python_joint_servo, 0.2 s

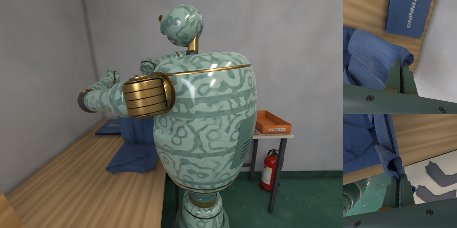R joints 121 33 -111 105 -117 104 -2, 478 -181 1138, 17 -20 -96, 58 -77 26, 5. L joints 84 6 -67 66 -140 77 74, 642 -61 1131, 48 -45 -75, 46 -61 65, 3. Torso joints 390. Base. Camera -280 525 1357, 61 -73 -31, -77 -63 -4
right.servo_j([2.109, 0.575, -1.931, 1.834, -2.038, 1.822, -0.034])
right.gripper.move(0.005)
left.servo_j([1.468, 0.107, -1.172, 1.158, -2.437, 1.337, 1.297])
left.gripper.move(0.003)
torso.move(0.390)
base.move(0.000, 0.000, 0.000)

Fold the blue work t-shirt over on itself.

right.servo_j([2.120, 0.616, -1.964, 1.751, -2.033, 1.810, -0.155])
right.gripper.move(0.006)
left.servo_j([1.454, 0.001, -1.124, 0.997, -2.444, 1.199, 1.289])
left.gripper.move(0.000)
